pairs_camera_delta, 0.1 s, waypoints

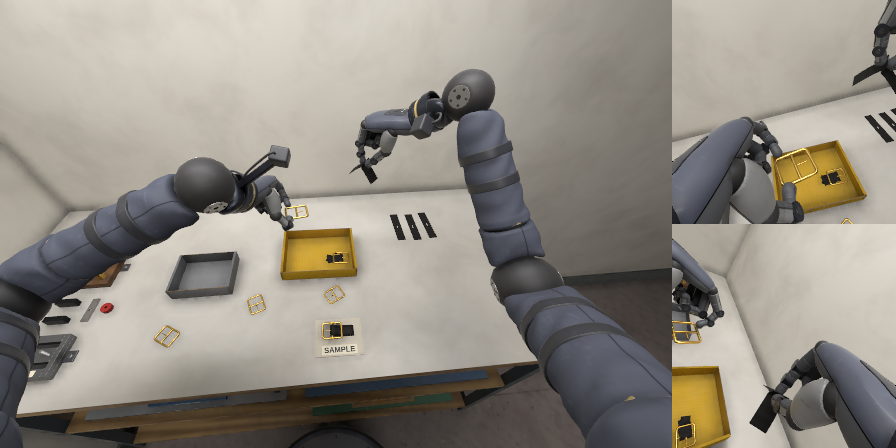R 67 -138 566, -23 57 78, -77 -60 21, 0, tips 16 40 123, 17 55 124, 7 45 63, -10 43 56, -22 41 51. L -96 -19 552, 43 57 70, 20 70 -69, 21, tips 18 -22 107, 17 -71 108, 6 -44 66, -10 -41 60, -21 -40 54. Base. Head 0 46. Camera 620, 0 -69 -72

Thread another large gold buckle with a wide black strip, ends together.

R: position x=-18 y=-12 z=-28 rotation rx=+1.1 ry=-5.9 rz=-3.3 thumb thumb_x=+0 thumb_y=+6 thumb_z=-2 index index_x=+1 index_y=-6 index_z=-2 middle middle_x=+0 middle_y=+0 middle_z=+1 ring ring_x=+0 ring_y=-1 ring_z=+1 little little_x=+0 little_y=+0 little_z=+0 | L: position x=+7 y=-28 z=-4 rotation rx=+0.2 ry=+3.3 rz=+3.2 grip=-4 thumb thumb_x=+0 thumb_y=-2 thumb_z=-1 index index_x=+1 index_y=+5 index_z=-2 middle middle_x=+0 middle_y=+0 middle_z=-1 ring ring_x=+0 ring_y=+0 ring_z=+0 little little_x=+0 little_y=+0 little_z=-1 | base forward=+0 left=+0 turn_left=+0.0 | head pan=+0.0 tilt=-0.3
